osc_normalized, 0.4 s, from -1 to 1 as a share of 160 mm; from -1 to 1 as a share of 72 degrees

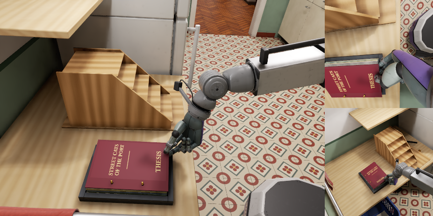R 674 412 61, 39 79 -47, -14 -45 -88, 7, tips 12 38 121, 23 61 122, 7 58 122, -8 29 64, -17 31 56. Base. Camera 530 846 576, 28 -73 -62, -92 -39 4

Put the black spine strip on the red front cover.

[-0.212, -0.113, 0.118, -0.007, -0.003, 0.010, 0.44, 0.013, -0.055, 0.007, 0.000, 0.072, 0.007, 0.000, 0.060, 0.000, -0.005, 0.006, 0.041, -0.004, -0.001, 0.047, 0.000, 0.000, 0.000]
